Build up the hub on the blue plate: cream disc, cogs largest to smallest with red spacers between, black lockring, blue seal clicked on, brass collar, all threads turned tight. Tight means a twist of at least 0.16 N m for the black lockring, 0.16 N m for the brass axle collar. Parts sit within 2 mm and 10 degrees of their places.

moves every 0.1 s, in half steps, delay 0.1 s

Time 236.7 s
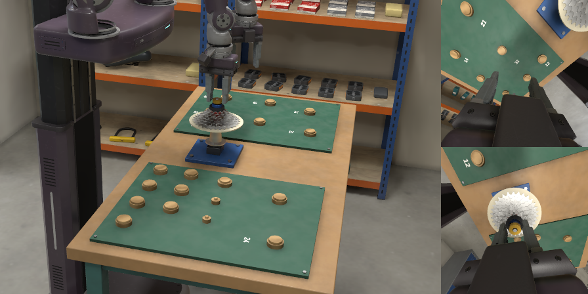C525 R505658668500600500598500482034e480535662 L525650723500600500403500474067e502527729

R497498500500390500500
R499500498500390500500
R499500498499390498500
R497498500499388498500
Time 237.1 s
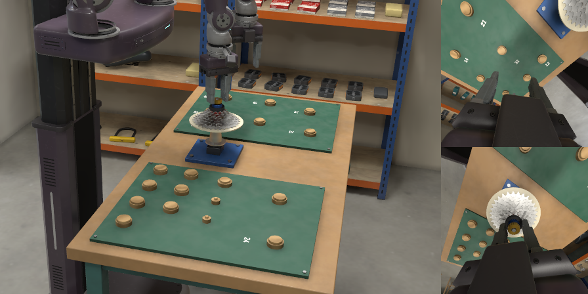C525 R505658668500600500574500567034e480535662 L525650723500600500403500474067e502527729

R497498500500388500500
R497498500500388500500
R499498498500416500500
R497498500500462500500
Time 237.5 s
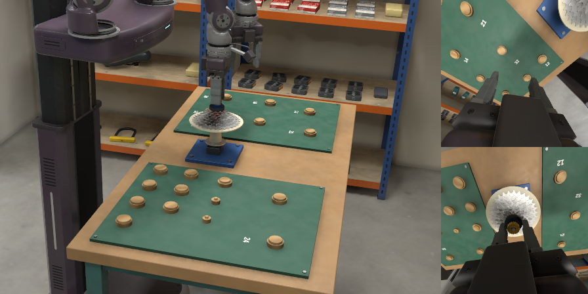C525 R505658668500600500513500599034e480535662 L525650723500600500403500474067e502527729

R497498500500492500500
R497498500500500500480
hold
hold
hold
